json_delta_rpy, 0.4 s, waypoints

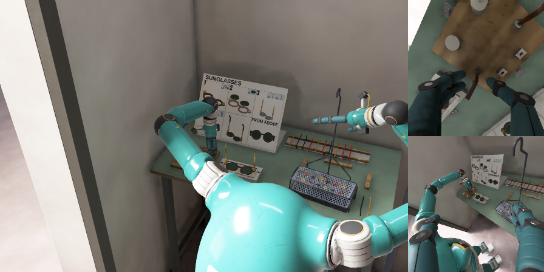R 335 -29 483, 23 78 -58, 78 -51 -37, 126, tips 0 -75 146, 12 74 147, -12 74 147. L 438 552 56, -5 -2 -100, 67 74 -5, 37, tips 0 27 146, 12 -26 147, -12 -27 146. Base. Camera -856 -442 1312, 64 50 -58, 60 -80 -3

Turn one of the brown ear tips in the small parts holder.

{"right": {"position": {"x": 0.1, "y": 0.0, "z": -0.2}}, "left": {"position": {"x": 1.8, "y": -1.9, "z": -6.4}, "rotation": {"roll": 0.5, "pitch": -0.1, "yaw": 0.5}, "grip": 0.17, "thumb": {"thumb_x": 0.0, "thumb_y": -8.9, "thumb_z": 0.0}, "index": {"index_x": 0.0, "index_y": 8.7, "index_z": 0.0}, "middle": {"middle_x": 0.0, "middle_y": 7.0, "middle_z": 0.0}}, "base": {"forward": 0.1, "left": 0.0, "turn_left": 0.0}}
